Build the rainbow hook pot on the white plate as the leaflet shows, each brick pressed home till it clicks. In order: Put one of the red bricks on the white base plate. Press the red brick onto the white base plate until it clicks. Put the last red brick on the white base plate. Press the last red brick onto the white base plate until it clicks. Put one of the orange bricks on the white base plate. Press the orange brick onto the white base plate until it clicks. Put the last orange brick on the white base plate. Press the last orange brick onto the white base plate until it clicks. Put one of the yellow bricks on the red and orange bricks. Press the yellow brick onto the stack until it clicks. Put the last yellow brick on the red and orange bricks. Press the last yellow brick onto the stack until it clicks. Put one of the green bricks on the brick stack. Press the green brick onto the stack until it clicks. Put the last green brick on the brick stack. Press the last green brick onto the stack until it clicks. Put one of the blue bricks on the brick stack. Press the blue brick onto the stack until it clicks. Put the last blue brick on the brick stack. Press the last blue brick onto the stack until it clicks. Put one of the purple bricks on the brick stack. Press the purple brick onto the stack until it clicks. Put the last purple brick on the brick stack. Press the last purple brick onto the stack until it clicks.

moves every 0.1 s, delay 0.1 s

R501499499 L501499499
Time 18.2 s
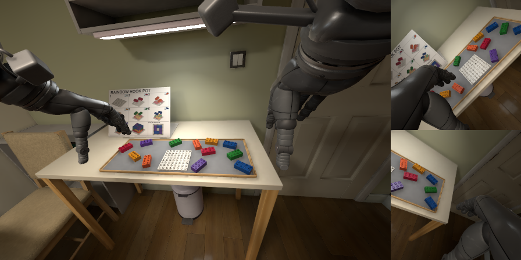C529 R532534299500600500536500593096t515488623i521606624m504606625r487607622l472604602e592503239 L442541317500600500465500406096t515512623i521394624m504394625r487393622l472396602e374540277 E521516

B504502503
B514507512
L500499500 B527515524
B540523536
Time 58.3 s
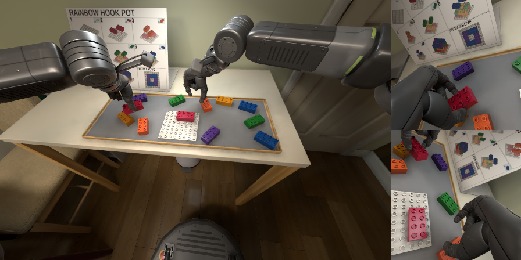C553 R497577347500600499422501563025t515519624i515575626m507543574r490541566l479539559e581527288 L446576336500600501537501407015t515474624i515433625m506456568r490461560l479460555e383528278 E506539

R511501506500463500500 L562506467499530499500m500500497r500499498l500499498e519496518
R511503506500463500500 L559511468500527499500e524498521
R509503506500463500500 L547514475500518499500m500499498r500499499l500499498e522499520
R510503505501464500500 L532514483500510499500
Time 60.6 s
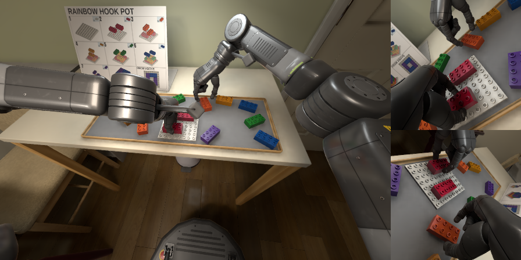C553 R506584353500600500404500474025t515519624i515575626m507543574r490541566l479539559e563544295 L478584319497600502486501401015t515474624i515433625m507455562r490458556l478458551e397526290 E506539

R501502499 L500501499
L500501499
hold
hold
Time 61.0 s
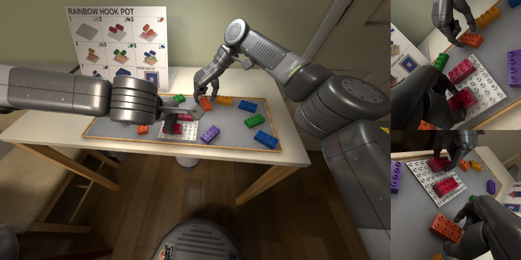C553 R506586353500600500404500474025t515519624i515575626m507543574r490541566l479539559e563545295 L478585319496600502486501401015t515474624i515433625m507455562r490458556l478458551e398526290 E506539

L501504499t500488497i502512497r500499500
L500506499t500496499i501504499
L500503499t500501500i500499500r500501500
L500500499i500499500r500501500
L501496499t500502500i500498500
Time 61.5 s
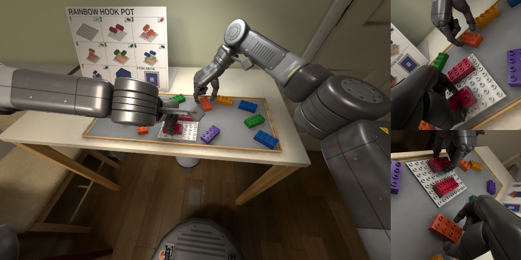C553 R506586353500600500404500474025t515519624i515575626m507543574r490541566l479539559e563545295 L478586319496600502486501401017t515475624i515432625m507455562r490458556l478458551e398527291 E506539

L501495499t500502500i500498500
L501494499t500506500i500494500m500501502r500500501l500501501
R501498498 L500491499t500504500i500495500m500501506r500501502l500500503
L500485499i500497500m500501508r500501506l500501503
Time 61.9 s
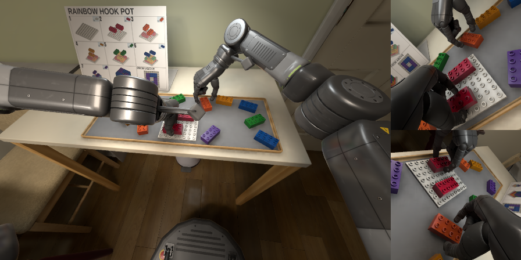C553 R506586353500600500404500474025t515519624i515575626m507543574r490541566l479539559e564545295 L478585319496600501486501401021t515478624i515429625m507455563r490459557l478458551e398526290 E506539

L500480498m500501507r500501504l501502506
L499484492499499498500m500500506r500500503e495493494
L497491485499499496500r500500502l500500503e491497492
L496499482499498497500r500500502l500500502e492499494
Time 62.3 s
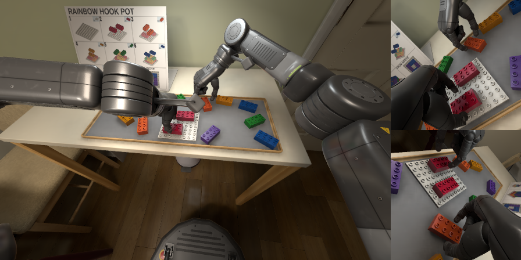C553 R506586353500600500404500474025t515519624i515575626m507543574r490541566l479539559e564545295 L478579318497600501486501401025t514481624i515426625m507457572r490460562l478461557e397524289 E506539

L497504484r500500502
L499507490499499500500r500500502
L501508496r500500502l501500501
L501511498r500500502
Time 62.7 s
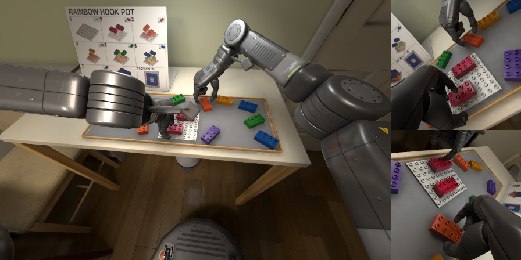C553 R506586353500600500404500474025t515519624i515575626m507543574r490541566l479539559e564545295 L477580312500600500488500401025t514481624i515426625m507456574r490460564l478461559e395524287 E506539

L501513499
L500514498
L500517498
L500518498i501499501
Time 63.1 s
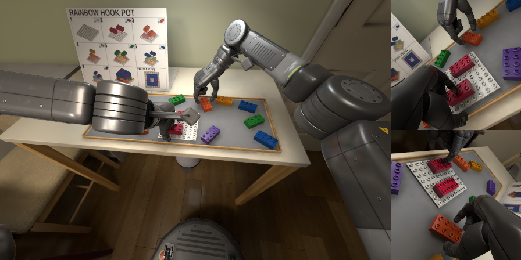C553 R506586354500600501404500474025t515519624i515575626m507543574r490541566l479539559e563545296 L477583313501600502488502401025t514481624i514426625m507456574r490460566l479461560e395526289 E506539

L500519497
L500518497i501496502
Li501495502
L500519496i502494502
